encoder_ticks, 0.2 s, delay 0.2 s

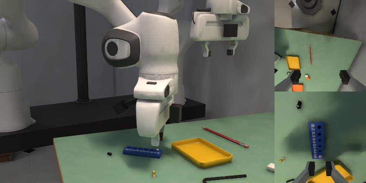R joints 12 36 13 103 -11 42 -12, 657 -90 44, 0 0 -100, -69 73 0, 22. L joints 16 -3 2 130 0 54 18, 543 197 225, 0 0 -100, 0 100 0, 80. Camera 1219 -450 294, -86 47 -21, 48 88 0
2189,2460,2196,3217,1918,2530,1911,22,2233,2009,2074,3526,2050,2657,2258,80

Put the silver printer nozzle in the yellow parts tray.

2189,2466,2196,3217,1916,2524,1907,22,2233,2009,2074,3525,2050,2658,2258,80
